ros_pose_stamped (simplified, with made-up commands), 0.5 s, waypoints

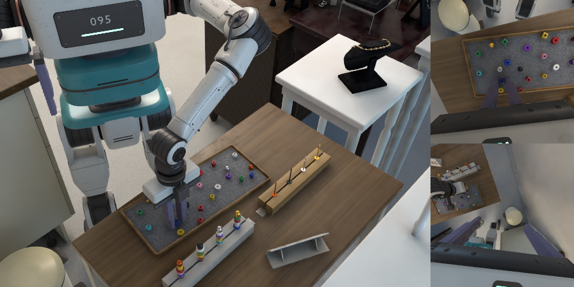R 426 -200 384, 0 0 -100, 0 -100 0, 128. L 498 72 24, 0 0 -100, -40 92 0, 22. Camera 1153 -35 966, -66 21 -72, 30 95 0
right_pose: {position: {x: 0.4255, y: -0.2001, z: 0.3840}, orientation: {x: -1.000, y: 0.000, z: 0.000, w: 0.000}}
right_gripper: {position: 0.1280}
left_pose: {position: {x: 0.4984, y: 0.0719, z: 0.0241}, orientation: {x: -0.202, y: 0.979, z: 0.000, w: 0.001}}
left_gripper: {position: 0.0215}

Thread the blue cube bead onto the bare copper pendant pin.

right_pose: {position: {x: 0.4255, y: -0.2000, z: 0.3840}, orientation: {x: -1.000, y: 0.001, z: 0.000, w: 0.000}}
left_pose: {position: {x: 0.4982, y: 0.0722, z: 0.0135}, orientation: {x: -0.202, y: 0.979, z: 0.000, w: 0.001}}
